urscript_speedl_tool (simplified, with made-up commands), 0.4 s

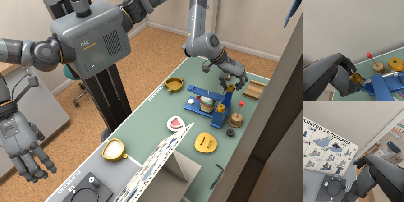R -357 456 250, 0 100 1, 49 1 -87, 96, tips 17 -13 122, 29 106 123, 6 107 125, -18 107 121. L 251 625 598, 5 100 3, -96 4 27, 33, tips 17 -22 123, 26 -72 124, 6 -70 124, -13 -41 61. Base. Camera 766, -10 75 66, 99 14 0

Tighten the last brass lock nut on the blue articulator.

right: speedl(in_tool([0.000, 0.000, 0.000, 0.00, 0.00, 0.00]), a=5)
right: rq_move(0)
right: set_thumb([0.000, 0.000, 0.000])
right: set_index([0.000, 0.000, 0.000])
right: set_middle([0.000, 0.000, 0.000])
right: set_ring([0.000, 0.000, 0.000])
left: speedl(in_tool([0.000, -0.006, 0.000, -0.07, -0.08, -2.00]), a=5)
left: rq_move(171)
left: set_thumb([0.000, -0.006, 0.003])
left: set_index([0.000, 0.000, 0.000])
left: set_middle([0.000, 0.000, 0.000])
left: set_ring([0.000, 0.003, 0.010])
set_base([0.000, 0.000, 0.000])
